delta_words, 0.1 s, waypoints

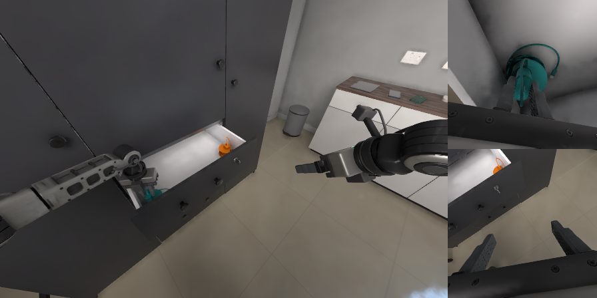R 244 303 278, -20 79 58, 94 0 33, 94. L -301 549 346, 0 100 0, 99 0 15, 24. Base. Head 6 42. Camera 624, 0 67 74, 100 0 0

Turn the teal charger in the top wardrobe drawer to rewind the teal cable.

R right 0 tipaway 0 L left 4 up 2 near 6 ccw 13 close 24 B500500500 E500500
